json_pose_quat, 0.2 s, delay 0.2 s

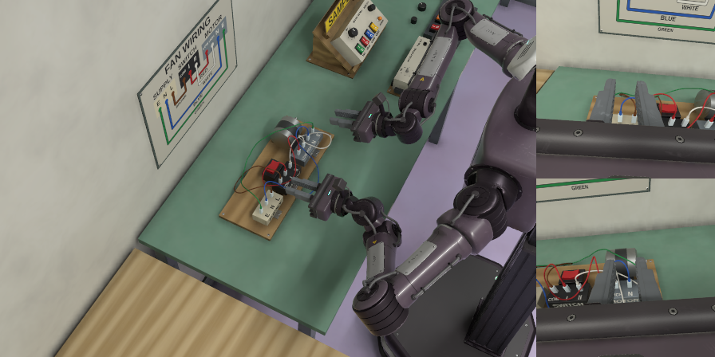R 518 -26 195, 94 -1 -33, -1 -100 0, 22. L 522 229 190, 99 0 -16, 0 -100 0, 22. Base. Camera 88 1097 1667, 28 -48 -83, -88 -48 -2
{"right": {"position": [0.518, -0.026, 0.195], "rotation": [0.003, 0.815, -0.003, 0.579], "gripper": 0.022}, "left": {"position": [0.522, 0.229, 0.190], "rotation": [0.001, 0.763, 0.000, 0.647], "gripper": 0.022}, "base": [0.000, 0.000, 0.000]}

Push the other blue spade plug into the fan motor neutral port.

{"done": true}
